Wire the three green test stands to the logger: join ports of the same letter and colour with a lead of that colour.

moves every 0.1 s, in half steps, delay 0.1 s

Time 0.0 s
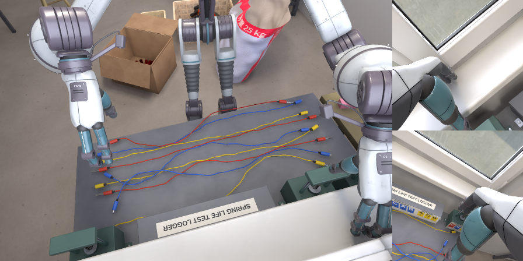C555 R441624338501600500506500400119t521486652i530630654m506630655e375633436 L581641301499600500494500600119t521514652i530370654m506370654e620637422

hold
Li499500500m500502500
Li497500500m500524498
Li494500500m500554482
Li493500499m502567454
Lm503550448
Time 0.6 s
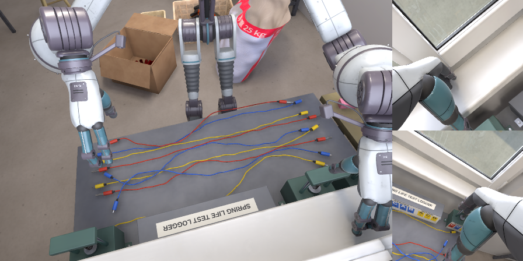C555 R441624338501600500506500400119t521486652i530630654m506630655e375633436 L581641301500600500494500600096t521514652i524372653m506423636e620637422

Lm502522462
Lm501506484
Lm500502492
Lm500501494
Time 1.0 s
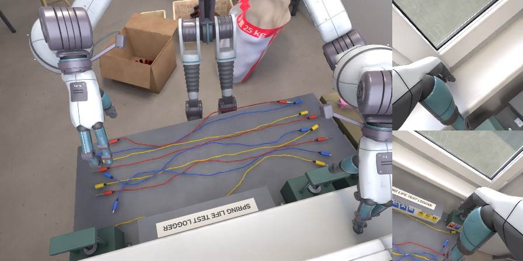C555 R441624338501600500506500400119t521486652i530630654m506630655e375633436 L581641301500600500494500600083t521514652i522375654m508445598e620637422

Ri499500500m500498500
Ri497500500m500476498
Ri494500500m501446482
Ri493500499m502433454
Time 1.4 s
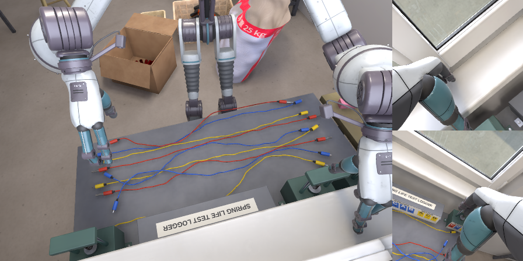C555 R441624338501600500506500400110t521486652i527630653m506604651e375633436 L581641301499600500494500600083t521514652i522375654m508446593e620637422

Rm502450448
Rm502477462
Rm501494484
Rm501498492
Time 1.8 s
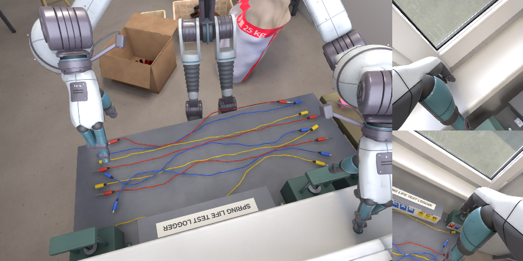C555 R441624338501600500506500400084t521486652i522626654m508555600e375633436 L581641301499600500494500600083t521514652i522375654m508446593e620637422

Ri499499500m500500494 Li499501500
R493506492499498504500t500503501i499496500 L500498510500500498500t500497501i499504500
R484516480498494508500t500507501i499493500 L498492528499502496500t500493501i500507500
R476528468497488514500t500510501i500493499 L492488564498504489500t500490501i500507499
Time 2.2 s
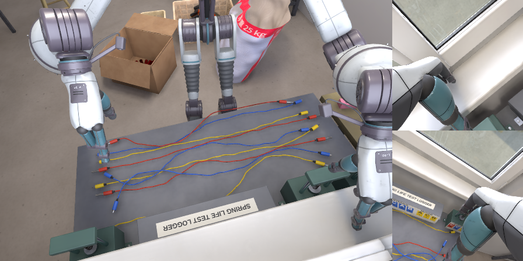C555 R441625337499600499508499400079t522487652i521619656m508554593e375632436 L581641303500600500494500600079t522512652i521381656m508446593e621637423

R471540463493482521500t500511501i500493499 L486484601498506483500t500489501i500507499
R468550460492476529500t500510500i500493499 L491484608495508476500t500490500i500507499
R470556461491472533500t500511500i500492500 L501486588494510470500t500489500i500508500
R471560463490470537500t500511500i500490500 L506496583494512464500t500489500i500510500
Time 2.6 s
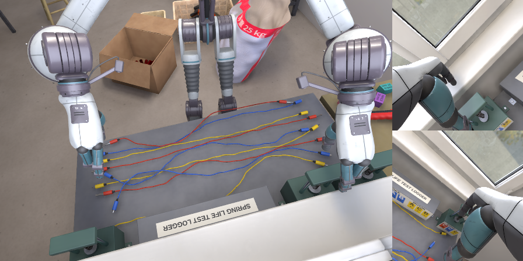C555 R434634328482598494523498403061t522501653i521611655m508554593e372630437 L579637322515599495500505600061t522499653i522389655m508446593e628639433

R475566466490468539500t500511500i500489500 L507510598495514458500t500489500i500511500
R478566469490466539500t500511500i500489500 L509526606493514456500t500489500i500511500
R479564475488466538500t500510500i501489500 L516542604491516455500t500490500i500511500
R480566477488468538500t500510500i501489500 L521564591493516456500t500490500i501511500e558484580
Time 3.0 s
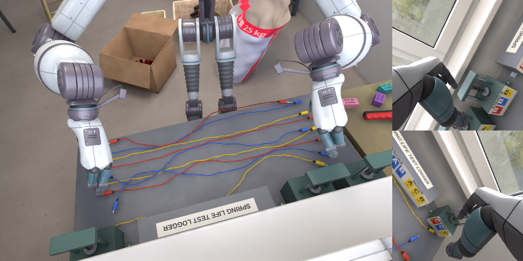C555 R428647320459589480545501411041t522514653i521598655m508554593e369627440 L582640342543589486512510599041t522486653i522402655m508446593e639638445

R484570480490468539500t500509500i501489500 L527582575493514456500t500491500i501512500e551484577
R484574480490468539500t500509500i501489500 L529600555493514456500t500491500i501512500e537490574
R484578480490466539500t500510500i501490500 L530616539493514458500t500490500i501507500e524498567
R481582482490466539500t500510500i500495500 L529620525492514459500t500490500i501505500e513504554
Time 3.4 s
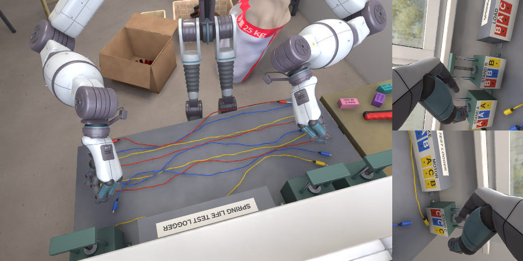C555 R423662315442572461564510423024t522525653i523584655m508554593e367626443 L589658357568569475526509596023t521475653i523416655m508446593e649635462

R483592486490468539500t500507500i500499500 L527622516493512466500t500493500i500501500e503510542
R485596486491472533500t500507498i501491498m500500498 L523610507495510474500t500494498i501510498m500500498
R488598489492476525500t500501500i500498500m500500499 L518598502497506485500t500499500i500501500m500499500
R493586492494484517500t500502500m500500501 L511580498t500497500i500501500
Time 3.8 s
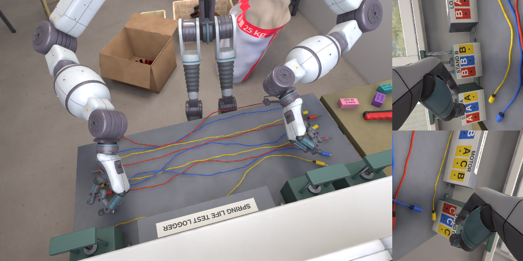C555 R420680311436552443575523438011t522535653i524577654m508554592e367628446 L595682359580551467535506594011t522465653i524423654m508446592e650637472

R498570498t500506499i500496499m500500499 L504562499t500494499i500504499m501500500
R500542500t502518495i503484495m500500496 L502536498500502500500t501482495i502517495m500500496
R500520502t500499500i500501500m500500501 L502516500t500499500i500499500m500500501
Rt499496502i499507502m500500502 Lt500497500i500501500m500500499
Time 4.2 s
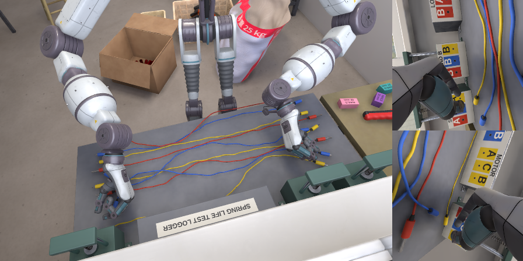C555 R419693310436548439576526441000t523546650i525568652m508554590e370634449 L596693359580549466536506593000t522454650i525432652m508446590e648641474

Lt499509503i498489503m500500502
Ri499505501 Lm500500501
R504512491t500499500
R511532480
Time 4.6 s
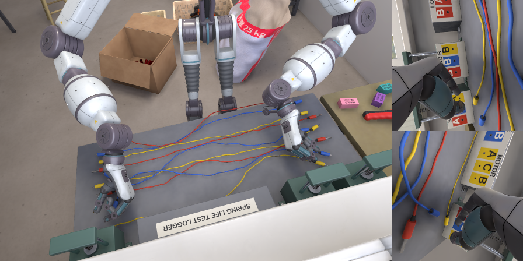C555 R419694309437548439576526441009t521537654i523579655m508554593e371634448 L596693359580550466536506593008t521462653i523422655m509446593e648640474

R513544478
R507540487
R501530494
R500522500500500498500
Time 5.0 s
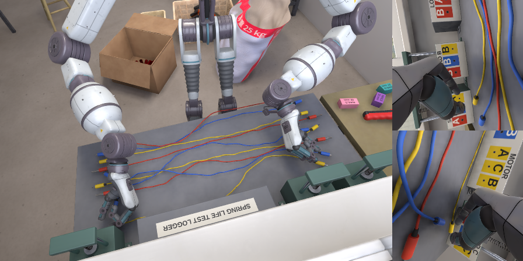C555 R421701306436548439576526441010t521537653i523579655m508555593e375638446 L597693359580550466536506593009t521463653i523421655m509446593e648640474

R501514506
R499506514
R500504520
R499504524
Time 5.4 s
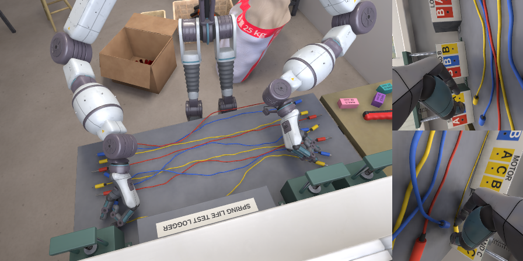C555 R421703308437548439576525440010t521537653i523580655m508555593e376640447 L597693359580550466536506593009t521463653i523421655m509446593e648640474

R496504526
R496502528
R499494522i500499500e486488509
R500484510
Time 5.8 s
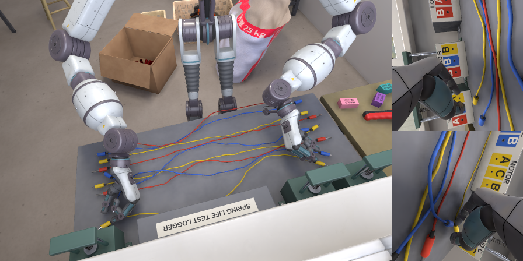C555 R421703313437548439576525441010t521537653i523580655m508555593e374639451 L596693359580550466536506593009t521463653i523421655m509446593e648640475

R498478500497502495500
R501484494489502485500
R502490492484502480500
R504490491482502480500
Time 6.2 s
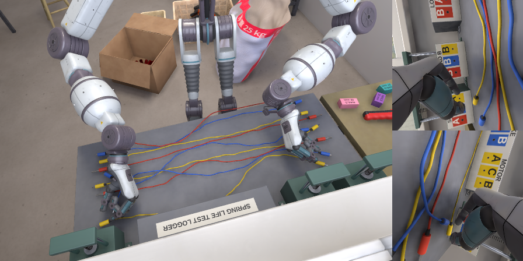C555 R421700313440550438577517439010t521537653i523579655m508555593e372638453 L596693359580550466536506593009t521463653i523421655m509446593e648640474

R504490491480504479500
R502492490480504477500
R502496492485502484500
hold
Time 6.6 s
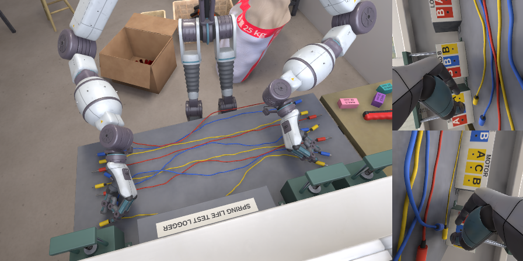C555 R421698310446550433576495435010t521537653i523579655m508555593e377646461 L596693359580550466536506593009t521463653i523421655m509446593e648640474

R502500500498500500500
hold
hold
R501500496500506500500 L500502500
R502498490500518500500 L500502498
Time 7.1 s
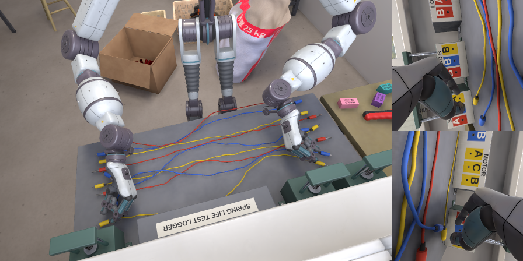C555 R422698310446550432576494435010t521537653i523579655m508555593e377646462 L596693359580550466536506593009t521463653i523421655m509446593e648640474

R505498487500526500500 L502504498500498500500
R507498485500528502500 L502504498e501498494
R505498485498528502500 L502504498
R505498487498526502500 L501502496
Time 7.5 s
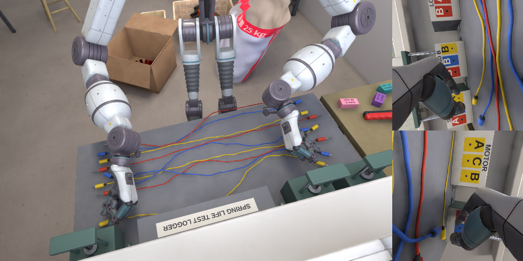C555 R422697308435550443563494423010t521537653i523579655m508555593e390656459 L597694359580550467535506593009t521463653i523421655m509446593e648640474

R496508489500514500500 L500504498
R484520490500494500500 L500502498
R477528493500486500500 L502502498
R483528494 L500502498
